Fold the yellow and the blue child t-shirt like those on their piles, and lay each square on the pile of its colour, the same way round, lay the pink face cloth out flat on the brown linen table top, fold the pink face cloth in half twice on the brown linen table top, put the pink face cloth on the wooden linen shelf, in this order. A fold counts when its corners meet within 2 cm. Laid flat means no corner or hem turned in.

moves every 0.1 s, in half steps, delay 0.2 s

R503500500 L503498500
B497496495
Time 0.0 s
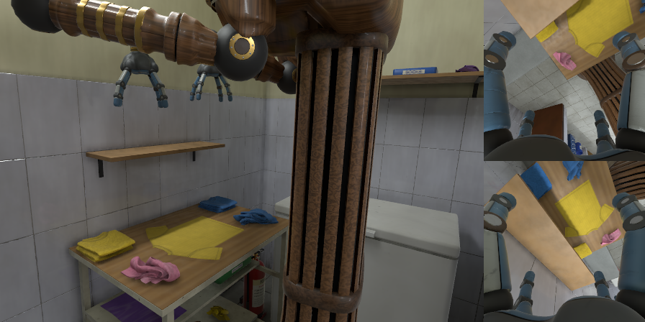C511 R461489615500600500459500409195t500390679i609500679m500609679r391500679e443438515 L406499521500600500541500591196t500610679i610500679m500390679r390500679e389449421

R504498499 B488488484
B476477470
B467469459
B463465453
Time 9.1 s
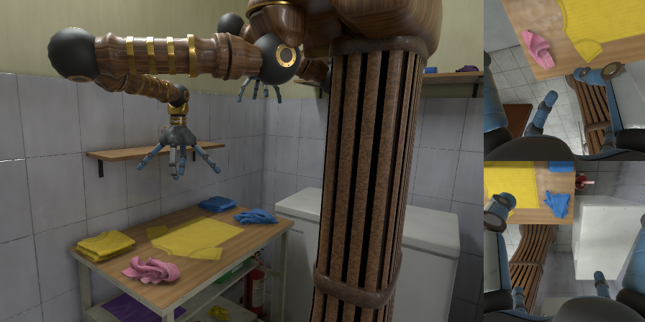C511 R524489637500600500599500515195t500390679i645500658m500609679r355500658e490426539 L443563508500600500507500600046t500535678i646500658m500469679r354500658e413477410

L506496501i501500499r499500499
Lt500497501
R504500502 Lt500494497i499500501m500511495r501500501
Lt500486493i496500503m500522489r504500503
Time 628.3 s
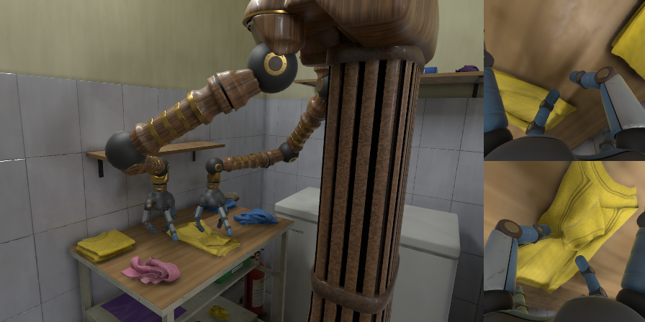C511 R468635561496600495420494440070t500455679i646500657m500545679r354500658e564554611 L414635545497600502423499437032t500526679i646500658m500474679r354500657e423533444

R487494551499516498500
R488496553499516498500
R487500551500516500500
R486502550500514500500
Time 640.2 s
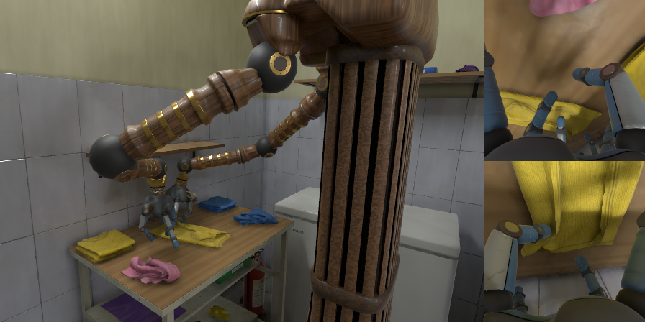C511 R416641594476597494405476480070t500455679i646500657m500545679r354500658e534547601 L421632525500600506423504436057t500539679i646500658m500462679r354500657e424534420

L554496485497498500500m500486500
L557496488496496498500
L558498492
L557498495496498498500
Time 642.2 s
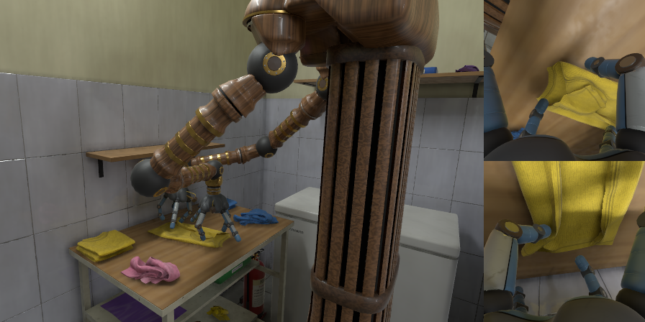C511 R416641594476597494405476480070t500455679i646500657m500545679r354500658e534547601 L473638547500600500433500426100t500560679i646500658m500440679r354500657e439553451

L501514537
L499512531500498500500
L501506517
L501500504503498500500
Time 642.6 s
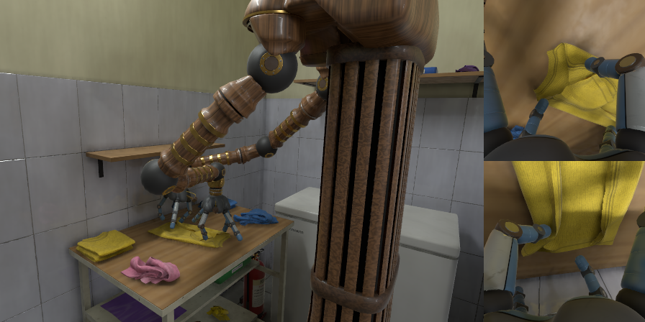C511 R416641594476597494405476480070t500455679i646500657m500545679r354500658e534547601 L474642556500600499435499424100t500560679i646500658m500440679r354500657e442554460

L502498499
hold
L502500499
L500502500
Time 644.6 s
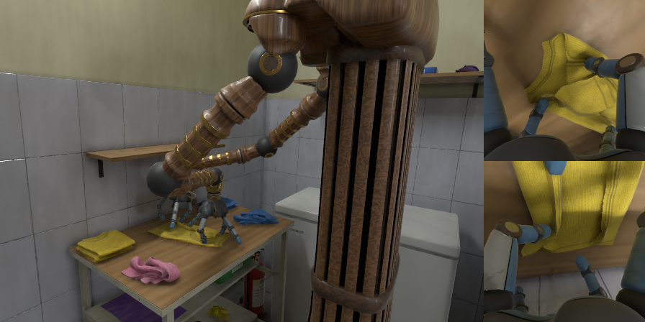C511 R415641594476597494405475480070t500455679i646500657m500545679r354500658e534547601 L472647558500600500442500419100t500559679i646500658m500440679r354500657e444556459

R497496500 L506502485500506500500
R497496500 L506500485498506501500
R497498500 L505502483498504501500
L506502482500504500500
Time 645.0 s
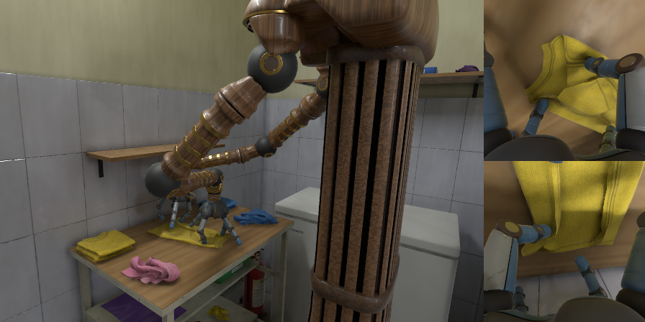C511 R415641594476597494405476480070t500455679i646500657m500545679r354500658e533546601 L472647556500600501439501421100t500559679i646500658m499440679r354500657e443556457

R497498500 L508502481499506498500t500501501m502501500
R497498500 L508502481497506500500m503501500
R497498500 L506502482498506501500t500502501m503501500
R497496500 L506502482498508501500
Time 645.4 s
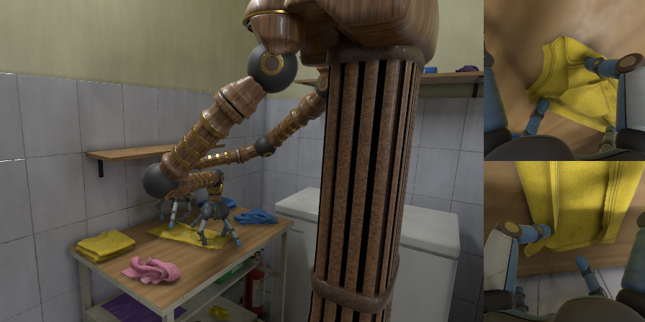C511 R414641594476597494405476480070t500455679i646500657m500545679r354500658e532546600 L473647552500600501436501423100t500559679i646500658m498440679r354500657e443556454

R497496500 L508502481499508498500m503500500
R497498500503500500500 L508502481499506498500t500501500
R497498500 L508502481498506501500m503500500
R498498501 L508502481498506501500
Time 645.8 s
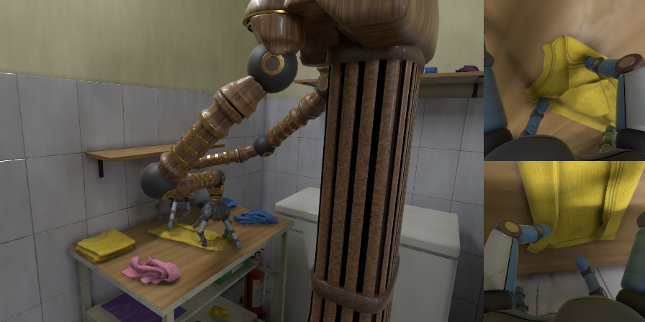C511 R413641594476597495405476480070t500455679i646500657m500545679r354500658e531546600 L474647549500600501432501427100t500560679i646500658m500440679r354500657e442556452

R497498502 L508502481499506498500
Rt500502499 L506502482499506498500t500501499
R497496500 L508502484500506500500
L508502484500506500500
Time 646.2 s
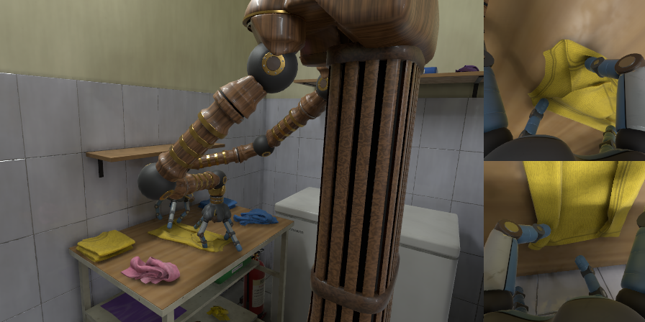C511 R412641595476597495405476480071t500454679i646500657m500545679r354500658e530545600 L476647546500600500429500430100t500560679i646500658m500441679r354500657e441555449

R499498498 L508502484
R499498498 L507502487497504500500
R498498501 L506502488497504500500t500501501
R498498501 L504502489500504500500m502499500
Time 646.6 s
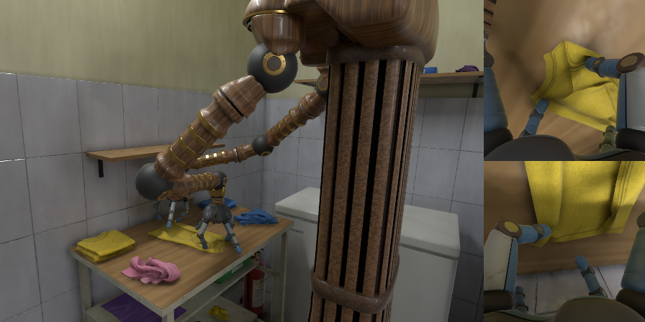C511 R411641595476597495405476480070t500455679i646500657m500545679r354500658e529545599 L477647543500600501427500432100t500560678i646500658m500441679r354500657e440555447

L503500490500504500500t500500501m501499500
Rt500499501
L503502498
hold
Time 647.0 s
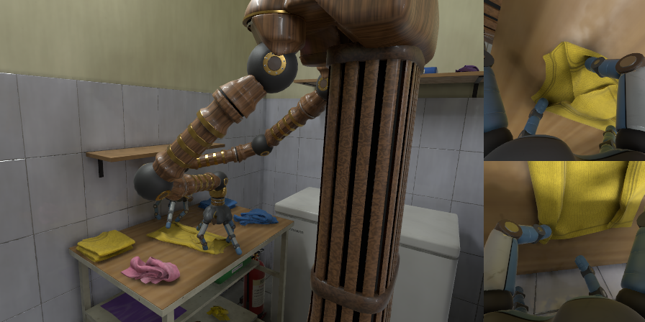C511 R411641595476597495405476480069t500456678i646500657m500545679r354500658e529545599 L477647541500600500425500434100t500560679i646500658m502440679r354500657e440555447

Lm499500500
L503502498
R506496495 L505502496
R511492494 L506502495500500497500m499499501
R514490492503500500500 L508502494
R515490490 L511502494502502499500
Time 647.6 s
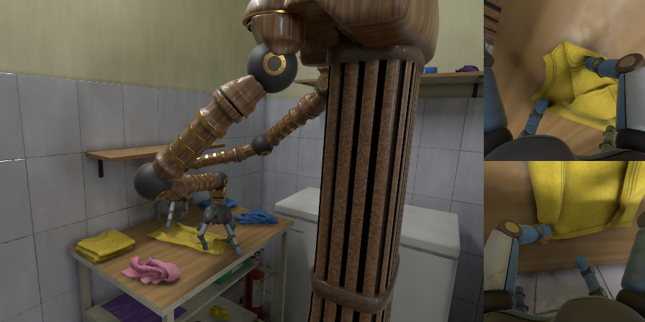C511 R411641595476597496405476480070t500455679i646500657m500545679r354500658e530545600 L477647541500600500425500434100t500560679i646500658m500440679r354500657e440555447

R518492491503498500500 L511502494
R519494492504496499500e506498508 L509502493500504500500
R521496491503494498500 L509504493m501500500
R522494493503492498500 L509502493500504497500
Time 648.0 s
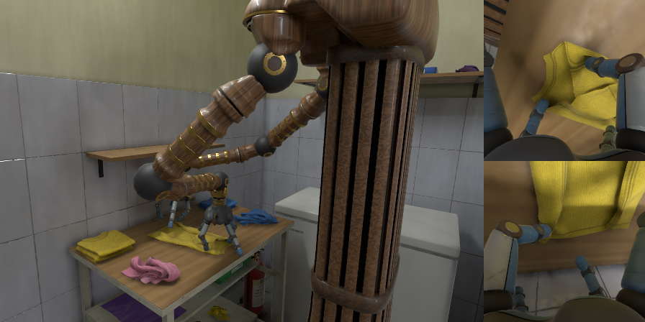C511 R414639593476597498405476478070t500455679i646500657m500545679r354500658e534546602 L479647540500600500424500435101t500560679i646500658m499440679r354500657e440555446

R525494493503492498500 L509502493500504497500e494494502
R526494495503492498500 L509504493500504500500e495494504
R525496493503492498500 L511502494500504500500
R525498493503492498500 L512502493502504499500
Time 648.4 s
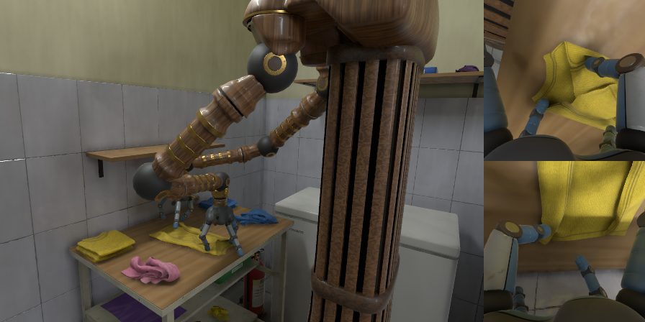C511 R419638592477597499406478472070t500455679i646500657m500545679r354500658e538547604 L480647539500600500422500438100t500560679i646500658m500440679r354500657e439554446

R523498494503492498500 L511502491502504499500
R521498494502492496500 L511502491500504497500
R519500495502492496500 L509504493499504498500m501499500
R518498496502492496500 L509502493500504500500t500499500
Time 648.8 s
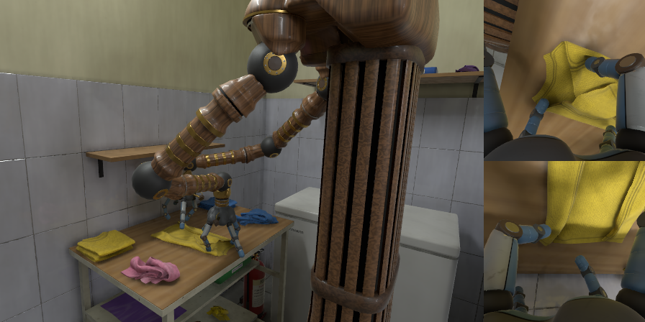C511 R424638591479598500408480466070t500455679i646500657m500545679r354500658e541548606 L482647538500600500420500440100t500560679i646500658m500440679r354500657e439554446

R518498496502494496500 L511502494502504499500m502499500
R516500495502494496500 L511502494502504499500
R516500495502494496500 L509502493500504497500
R515500496500494497500 L509502493500504497500
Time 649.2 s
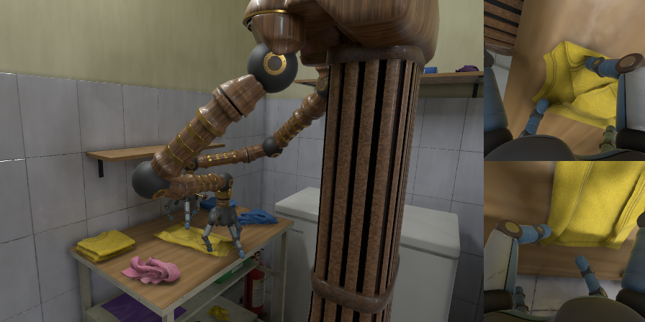C511 R428638590482598501410483461070t500455679i646500657m500545679r354500658e542548607 L484647537500600500418500443100t500560679i646500658m500440679r354500657e439554446

R510500497500496497500 L509502495
R510502497500496497500 L508502497500502500500m500499500
hold
hold
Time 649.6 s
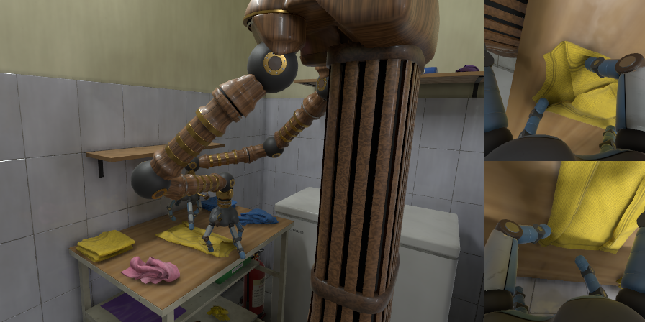C511 R431638589484599500411486457070t500455679i646500657m500545679r354500658e543548607 L485647536500600500417500445100t500560679i646500658m501440679r354500657e438553446

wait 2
Lm500499500
hold
R500498497
hold
R502498499
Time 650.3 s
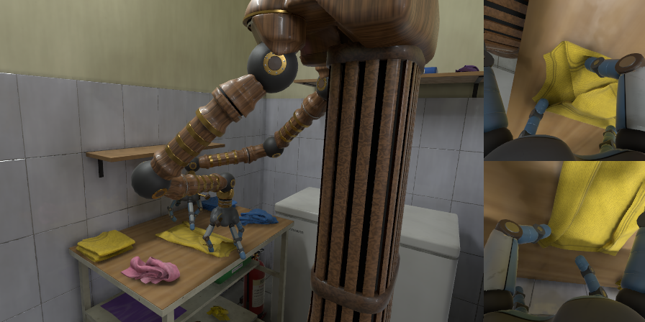C511 R431639589484599500411486456070t500455679i646500657m500545679r354500658e543548607 L485647535500600500416500445100t500560679i646500658m500440679r354500657e438553446

Lm499500500
Rt500504500m500497500 Lt500497500m500502500
Rt500506500m500494500 L503498498t500491500m500508500
Rt500506500 L503492498t500488500m500512500
R502500499t500506500m500494500 L502488499t500488500m500512500
R504500499t500506500m500494500 L500484500t500488500m500512500
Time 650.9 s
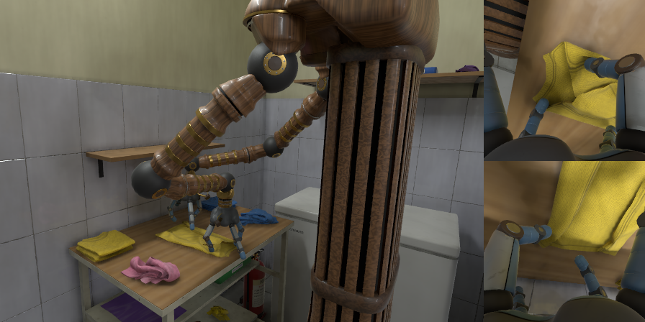C511 R431639589484599500411486456062t500459679i646500657m500541679r354500658e543548607 L485647535500600500416500445091t500555679i646500658m500444679r354500657e438553446

Rt500504498i499500501m500495498r501500501 L500482500t500495500m500510500
R504500499t500502500i499500500m500497500r499500500 L502482499t500495500m500505500
R506500501502494499500i499500500 L499484496500506500500t500499500m500501500
R508500501502488496500i501500499e487486506 L497484492500512500500t500495499i499500501m500504499r501500501
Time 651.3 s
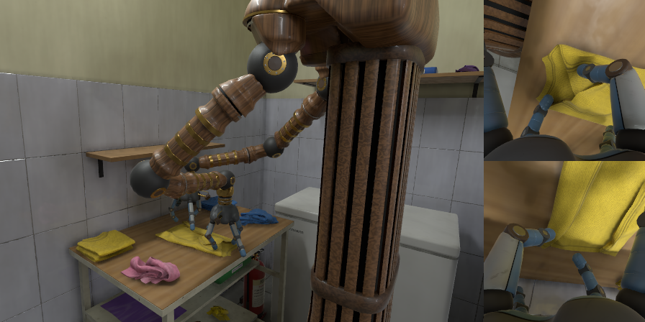C511 R431639589484599500411486456049t500466678i646500658m500535678r355500658e543548607 L485644535500600500416500445065t500542679i646500658m500458679r354500657e437552445

R508500501503484495500 L492484486500516500500t500499500i500500499m500502500r501500500
R511500501503482495500 L487484480500518500500t500497499i499500500m500504499
R512500503502482493500 L479484473500520500500t500501500i501500499m500500501r499500499
R512500503502482493500 L478484469500520500500i505500496r495500496
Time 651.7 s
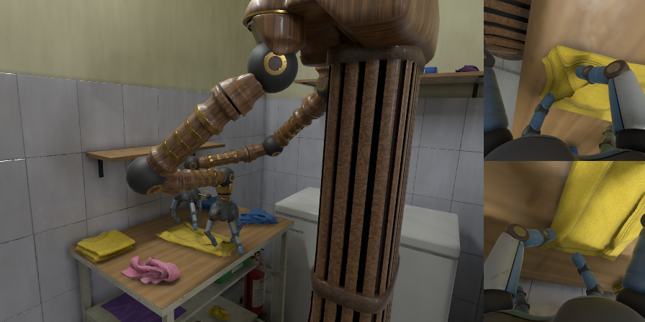C511 R433640590487599501416489447049t500466679i647500657m500534679r355500658e542546609 L484640533500600500411500454059t500539679i645500659m500460678r356500659e433548444

R511500501502482493500 L474484464499520498500i505500496r495500496
R511500501502482493500 L472486461499520498500
R508502501502482493500 L469488461500522500500
R503502500503484495500 L469488461500526500500
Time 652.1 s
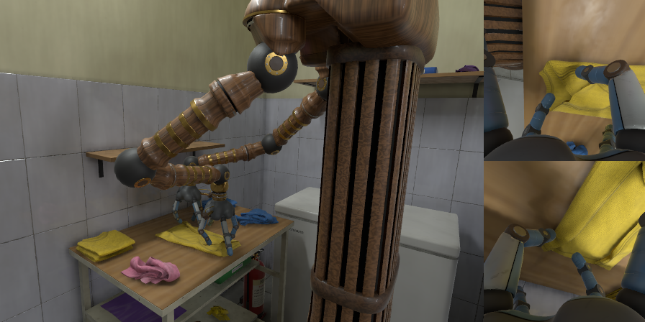C511 R435640591492600501423495436049t500466679i646500657m500534679r355500658e540544609 L478637526501600500405501468060t500540678i647500657m500460679r354500657e428541437

R502504499502486496500 L464488457500528500500
R502506499499488496500 L458488457500530500500
R503508500498490497500 L458490457500530500500
R503508500499492498500 L463492460499528498500
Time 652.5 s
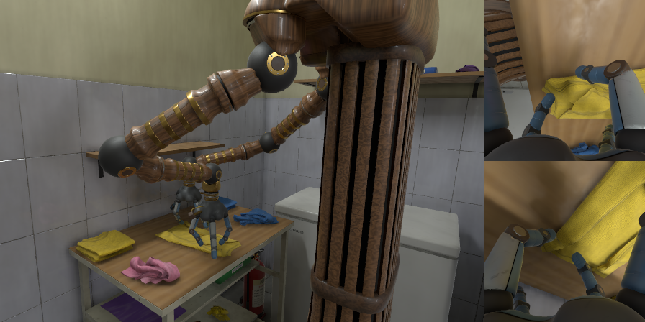C511 R436641591496600502432498427049t500466679i646500657m500534679r355500658e538542609 L470635517500600501401501488060t500540678i645500659m500460679r355500659e421531429

R502508499499492498500 L474496470499524498500
R502508499 L484498480500520500500
R503508500500498500500 L493498488500514500500
R503508500 L495498491498508501500
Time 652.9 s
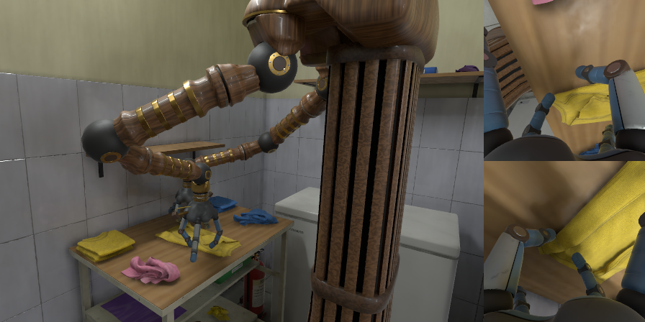C511 R436643591498600500436499423049t500466679i646500657m500534679r355500658e536542608 L463633510501600501400501509060t500540678i645500659m500460679r355500659e418522424

R503508500 L498498494498506501500
R503508500 L499498496500506500500
R503508500 L500500497500506500500
R502506499 L502500499500504500500
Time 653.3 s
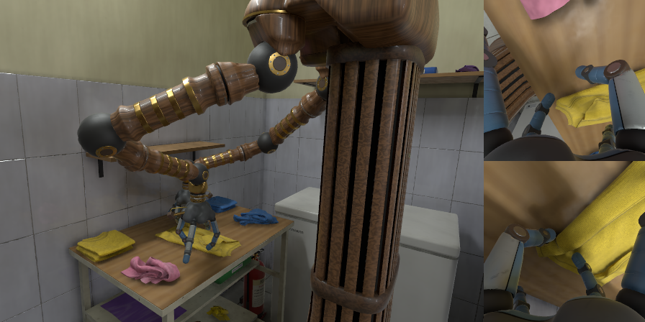C511 R436646591498600500437499423049t500466679i646500657m500534679r355500658e536543607 L461633508501600500401501516060t500540678i645500659m500460679r355500659e417520424

R502504499 L502498499500502500500
L502498499
hold
hold
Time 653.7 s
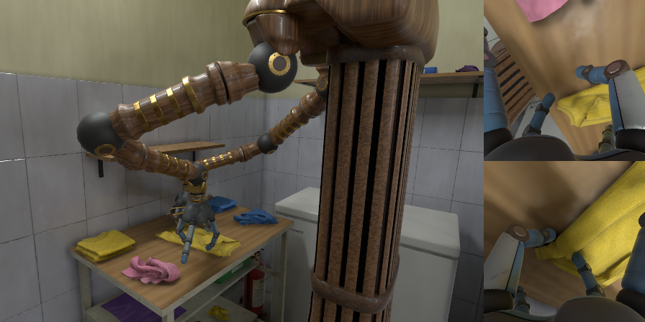C511 R436647591498600500437499423049t500466679i646500657m500534679r355500658e536543606 L461633508501600500402501519060t500540678i645500659m500460679r355500659e417519424

R503494498511500491500t500506500m500494500e467484490
R503490495520500484500
R501488494522500483500t500506499m500494499
R499490496520500484500t500506499m500494499
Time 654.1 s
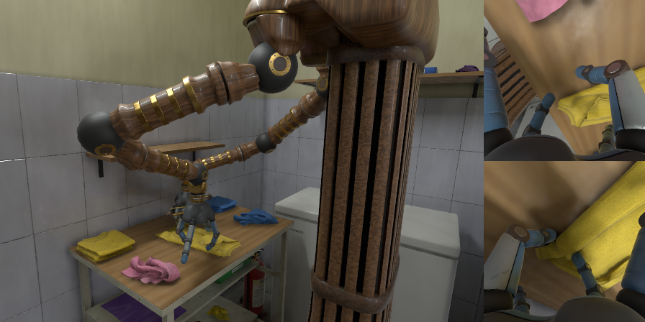C511 R436646591504600508437508423041t500470679i646500657m500531679r355500658e531541605 L461633508501600500402501518060t500540678i645500659m500460679r355500659e417520424

R499492496519500485500t500506500m500494500
R500492497517500486500
R500492497517500486500t500505500m500495500
R500494497517500486500t500506500m500494500
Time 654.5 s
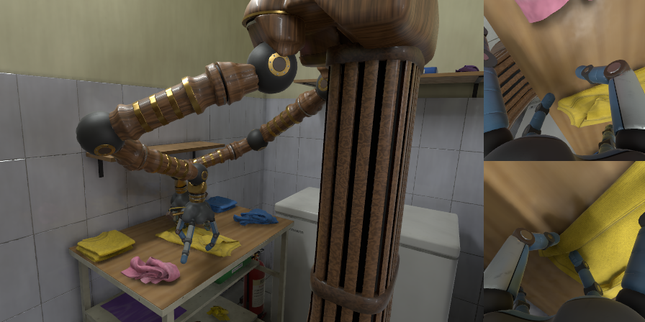C511 R436645590515597521439526425028t500477679i646500657m500524679r355500658e520538598 L461633507501600500402501519060t500540678i645500659m500460679r355500659e417520424

R500496497517500486500m500494500
R500496497517500486500t500505500m500494500
R500496497511500491500t500505500m500494500
R502498499505500496500t500505500m500494500
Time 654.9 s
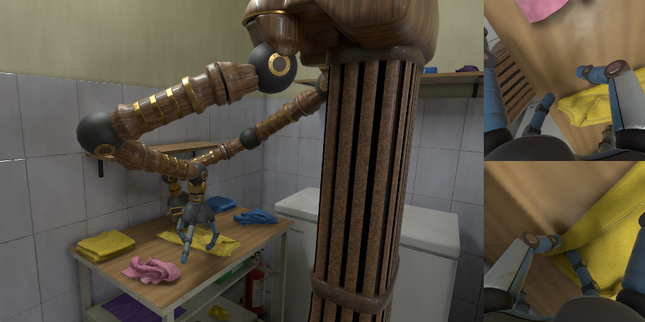C511 R436644590525591533442542430016t500483679i646500657m500518679r355500658e511536588 L461633507501600500402501519060t500540678i645500659m500460679r355500659e417520424

R503498500t500505500m500494500
R500498497t500506500m500493499
R499498496t500506500m500493499
R499498496t500506500m500493501
